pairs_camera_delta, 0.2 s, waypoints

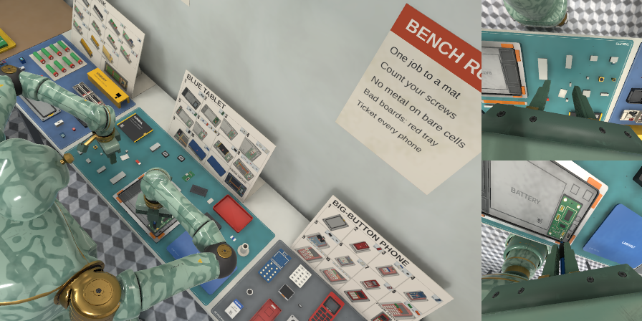R -278 203 1271, -17 67 73, 98 16 8, 11. L -457 -19 1360, -15 53 84, -59 -73 35, 43. Base. Camera 1282, 15 -53 -84

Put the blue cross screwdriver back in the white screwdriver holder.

R: position x=+0 y=+2 z=+3 rotation rx=-1.3 ry=+5.7 rz=+8.2 grip=-11 | L: position x=+0 y=+0 z=+0 | base forward=+0 left=+0 turn_left=+0.0
